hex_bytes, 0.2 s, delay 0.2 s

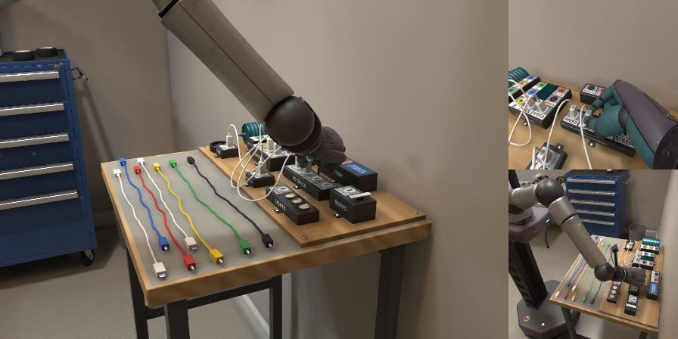R 104 315 902, -19 77 61, 89 -13 45, 0, tips 17 36 124, 16 59 126, 7 45 63, -10 43 56, -22 42 51. Base. Camera 1190, -1 34 94, 100 2 0

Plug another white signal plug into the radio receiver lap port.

7F980480A82B8017C6FFF8008008007F47F9803800800800800800800800800800800800800
